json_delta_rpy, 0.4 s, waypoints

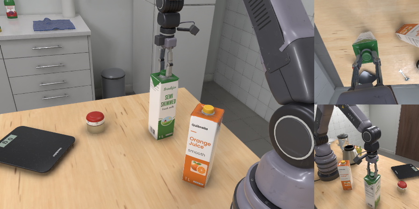R 477 77 1145, 0 0 -100, -95 -30 0, 26. Camera -237 324 1461, 82 -26 -51, -27 -96 5

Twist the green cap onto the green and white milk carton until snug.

{"arm": {"position": {"x": -2.2, "y": 0.3, "z": -10.0}, "rotation": {"roll": -0.4, "pitch": 0.1, "yaw": -45.8}, "grip": 0.00}}
